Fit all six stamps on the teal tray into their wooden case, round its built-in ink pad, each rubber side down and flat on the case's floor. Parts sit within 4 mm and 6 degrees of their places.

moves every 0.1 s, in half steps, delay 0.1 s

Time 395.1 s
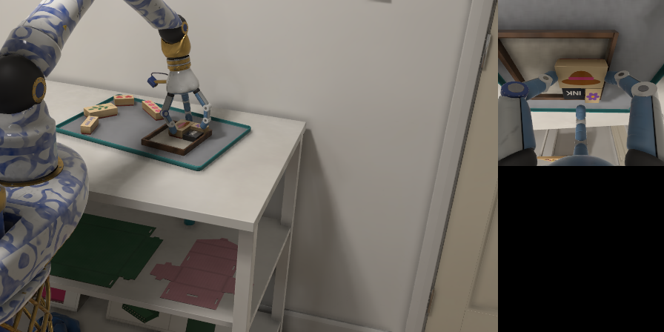C526 R474683683519598492580490560075t500453647i541524647m464521646e425577630

Rt500498500i502501500m498501500
Rt500498500i503501500m497502500
Rt500496500i505502500m496502500
Rt500497500i505502500m496502500
Rt500499500i503502500m495503500
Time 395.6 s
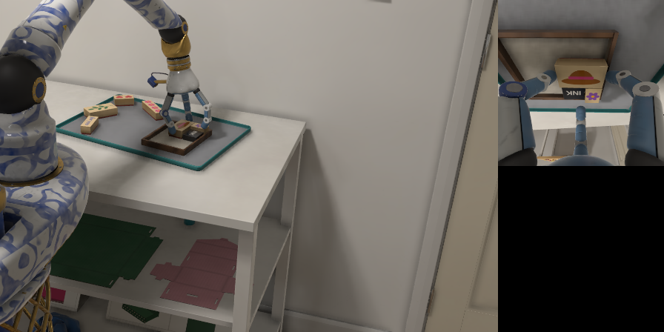C526 R474683683519598492580490560080t500450647i543525646m461522646e426577630

Ri500499500m496503501
R500498500i499499500m497502501
R500488500
R500476500500498500500
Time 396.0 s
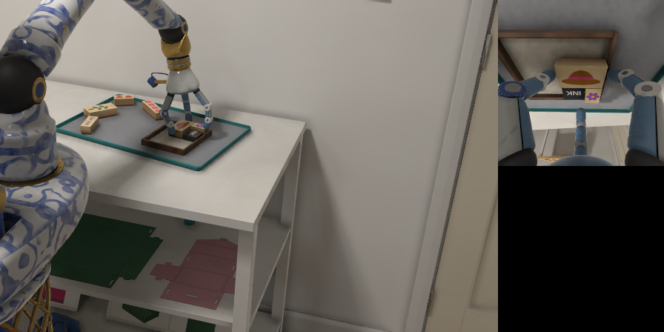C526 R474682683519598492580490560087t500449647i545526646m456525646e425577630

R496466502499494502500
R490462508501490503500t500503500i497499500m502499500
R484472516499482504500t500505500i496497500m504497500
R478488522498472506500t500505500i496497500
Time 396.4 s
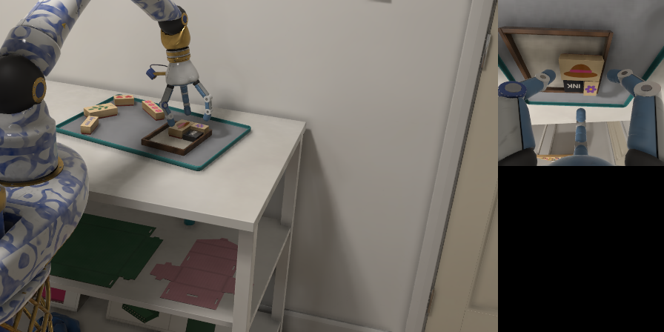C526 R473676684519598493577490563086t500449647i545526646m456525647e425574628

R470496535500458507500t500502500i497498500
R460498546502446508500t500504500i495497500m505497500
R452498550502440511500t500502500i498499500m502499500
R452502550503438509500t500501500m500501500
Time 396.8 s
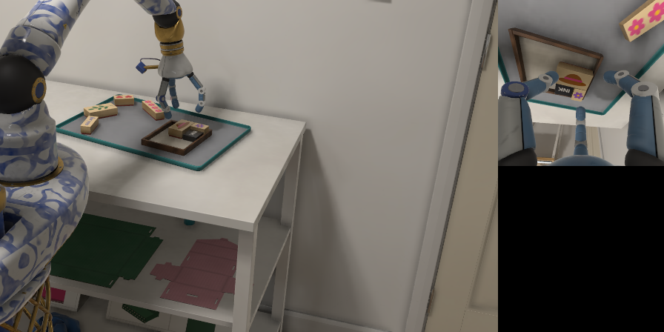C526 R467674690516599497556494582076t500454647i540523646m460522647e425574628

R455502549504438508500t500499500i501501500
R453500548506438506500m499501500
R453498548506438506500
R453498548507440504500
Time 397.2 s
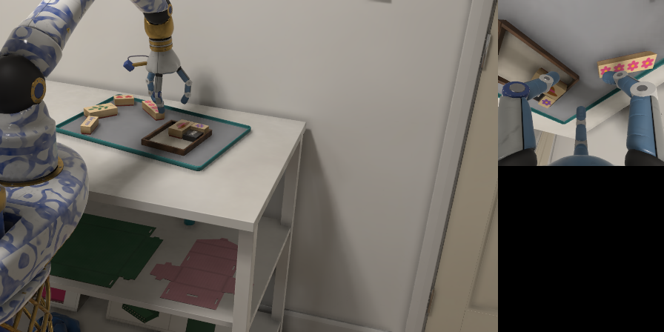C526 R456674701510599505514494599075t500455647i539523646m461523647e427576629

R452500550508438503500
R455500549509438501500
R455500549509438501500
R453504548508440498500
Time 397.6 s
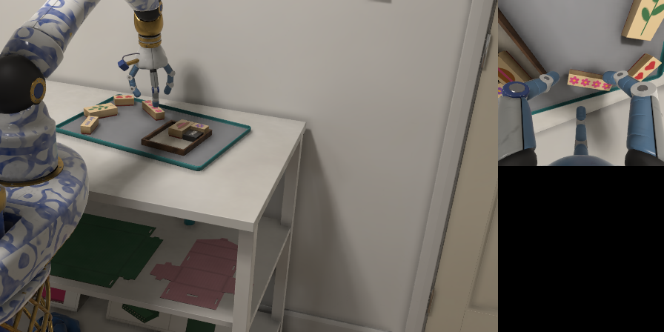C526 R446674711504599513469489595075t500455647i540523646m461523647e428579631

R452504550511440498500
R451504549511440498500
R453506548512440496500
R453508548513440494500
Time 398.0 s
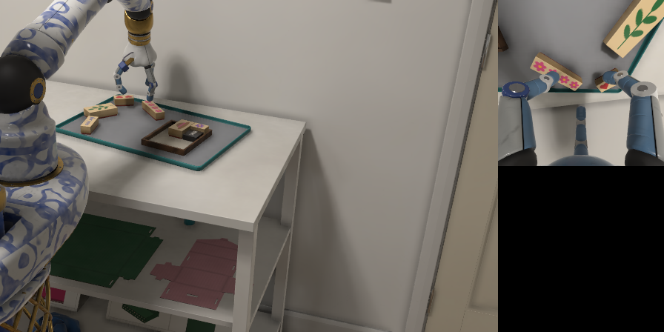C526 R436675722498598520432484571075t500455647i540523646m461523647e427585634

R453510548514440493500
R456510548514444493500
R466510537512456493500
R476508525509470497500
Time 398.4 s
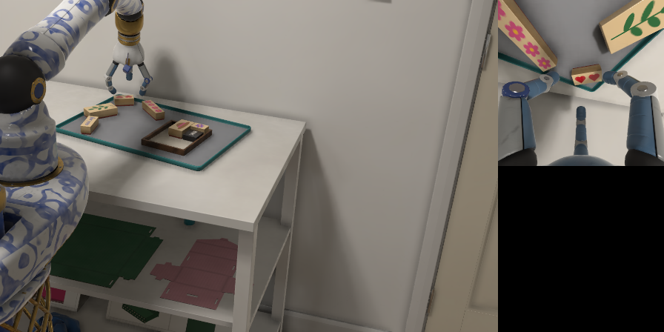C526 R425677732493596527407483534075t500455647i540523646m461523647e426593637

R487504513507484497500
hold
hold
hold
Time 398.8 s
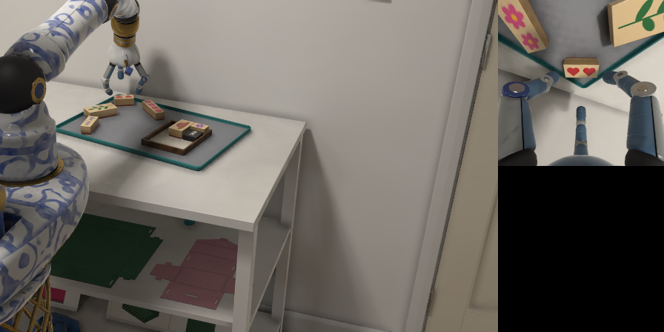C526 R422678735491595530403485520075t500455647i540523646m461523647e425596638

R500512500
R498526499
R498528499
R500522500t500503500i498499500m502498500
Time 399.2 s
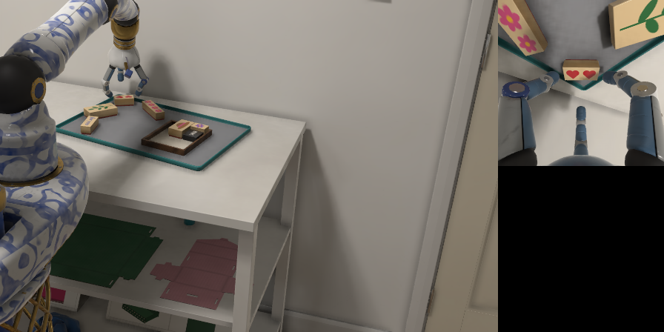C526 R422681735491595530403484520075t500455647i540523646m461523647e425598639

Rt500508500i493496500m507496500
R500504500t500512500i490494500m510494500
Rt500503499i496498499m504498499
Rt500502499i496498499m503498499
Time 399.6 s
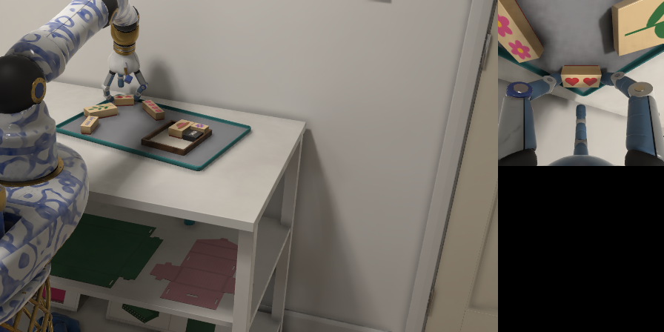C526 R422684735491595530403484520063t500461647i535520647m466520647e425599639

Rt500504499i495495499m504498499
R500498500
R500490500
R500478500500502500500
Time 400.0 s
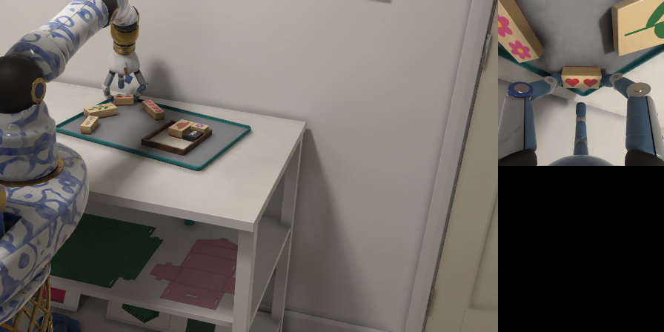C526 R422683735491595530403484520058t500462646i533520646m471517646e425599639

R502464497
R507456490500504500500i496495499
R518464476499508502500
R532478459497514501500
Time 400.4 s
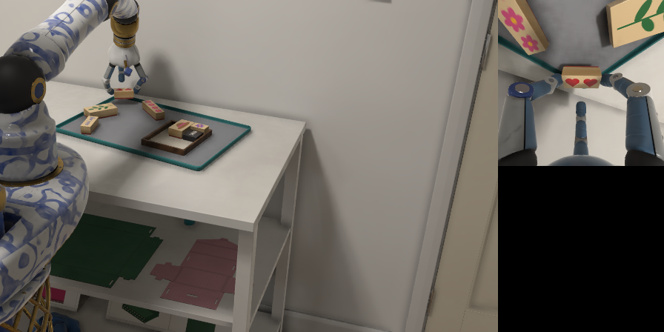C526 R423677735492595531404484522057t500462647i533520647m472516646e425594638

R550486435497522501500
R561488416497528501500
R567492406497530501500
R569496404496532499500
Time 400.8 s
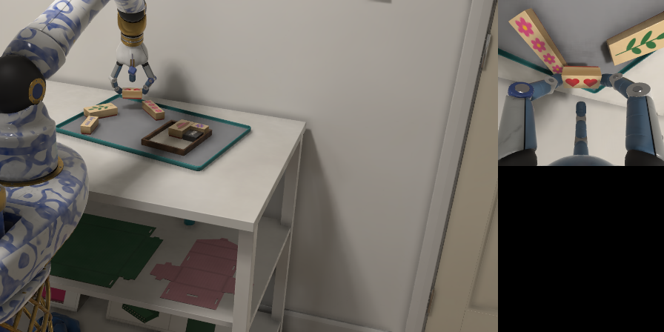C526 R432673722496595531408484536057t500462647i533520647m472516646e431579630

R569496404497532501500
R569498404498532499500
R570500405498532499500
R569502404498532499500
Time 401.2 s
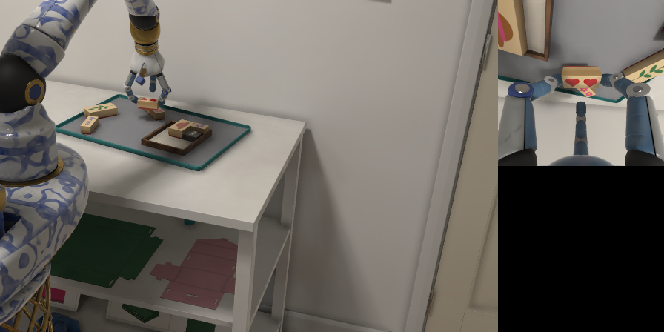C526 R449673700504595530420485559057t500462647i533520647m472516646e435563616

R569504404500532500500i497494499
R565506409500530500500
R550508428500524500500
R534508453500516500500
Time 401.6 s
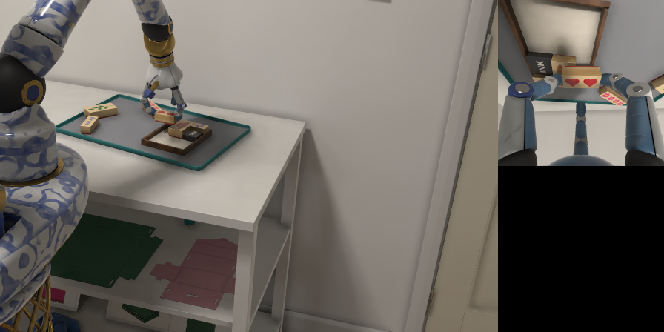C526 R463674683510595530434484573057t500462647i534520647m472516646e437558609

R515506477498508499500
hold
R500500500
hold
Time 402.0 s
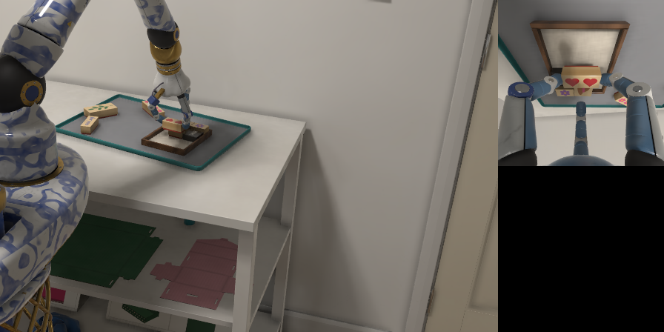C526 R467675676513595529440484578057t500462647i534520647m472516646e438557607

hold
R501502498
R502506494
R502510494
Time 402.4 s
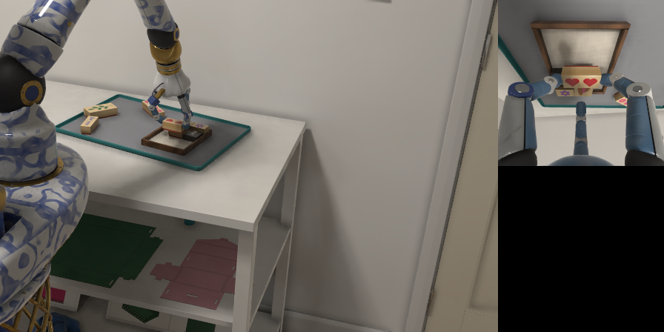C526 R468676676513595528439485578057t500462647i534520647m472516646e438557607

R501512498
R500512500
R499512502
R501508503
